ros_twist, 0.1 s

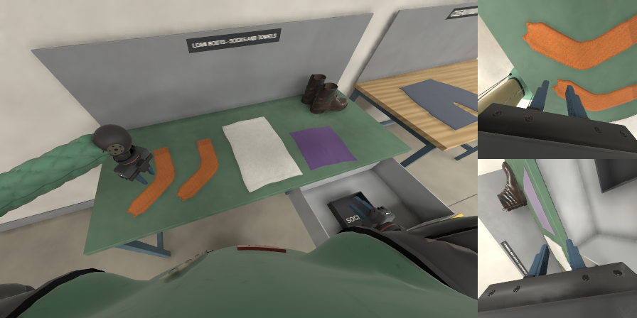R 301 -533 258, 92 10 -39, -40 12 -91, 34. L 479 295 376, 0 0 -100, 89 -46 0, 34. Base. Head -8 54. Camera 129 -12 916, 58 -8 -81, -14 -99 0

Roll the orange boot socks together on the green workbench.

right_twist: {linear: {x: 0.198, y: 0.210, z: 0.040}, angular: {x: 0.35, y: -0.15, z: 0.11}}
right_gripper: {position: 0.034}
left_twist: {linear: {x: -0.001, y: -0.130, z: -0.078}, angular: {x: 0.01, y: 0.01, z: -0.46}}
left_gripper: {position: 0.034}
cmd_vel: {linear: {x: 0.000, y: 0.000}, angular: {z: 0.00}}
head: {pan: 0.00, tilt: 0.00}
